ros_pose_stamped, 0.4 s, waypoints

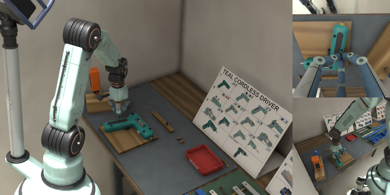R 361 90 88, 1 0 -100, 77 63 1, 5, tips 0 -9 146, 10 6 148, -8 6 147. Base. Camera -714 -932 1263, 63 50 -59, 63 -78 0
pose: {position: {x: 0.3608, y: 0.0904, z: 0.0878}, orientation: {x: 0.429, y: 0.903, z: 0.001, w: 0.007}}
gripper: {position: 0.0046}
thumb: {thumb_x: 0.0000, thumb_y: -0.0095, thumb_z: 0.1456}
index: {index_x: 0.0101, index_y: 0.0056, index_z: 0.1475}
middle: {middle_x: -0.0081, middle_y: 0.0056, middle_z: 0.1470}
base: {forward: 0.0000, left: 0.0000, turn_left: 0.000}

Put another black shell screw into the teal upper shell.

pose: {position: {x: 0.3593, y: 0.0926, z: 0.0838}, orientation: {x: 0.429, y: 0.903, z: 0.005, w: 0.004}}
gripper: {position: 0.0000}
thumb: {thumb_x: 0.0000, thumb_y: -0.0061, thumb_z: 0.1441}
index: {index_x: 0.0042, index_y: 0.0025, index_z: 0.1451}
middle: {middle_x: -0.0021, middle_y: 0.0023, middle_z: 0.1440}
base: {forward: 0.0000, left: 0.0000, turn_left: 0.001}
